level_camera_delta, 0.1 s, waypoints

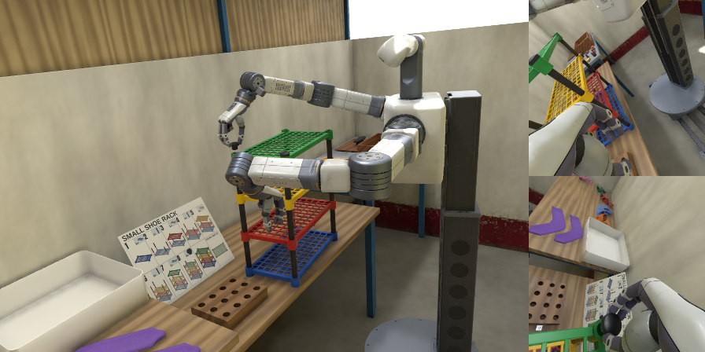R -139 309 1422, 0 100 0, -89 0 -46, 25, tips 14 25 124, 23 66 125, 6 65 125, -10 43 56, -22 41 51. L -21 488 1089, 0 100 1, -53 0 -85, 34, tips 15 -22 124, 24 -71 125, 6 -71 125, -10 -41 66, -21 -39 59. Base. Camera 848, -3 30 95, 100 10 0

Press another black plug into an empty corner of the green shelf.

R500511505500500500486t502515496i499492498m501493497r500499500l501499501 L500500501t500500500m500499500r499501500l500500500 B500500500
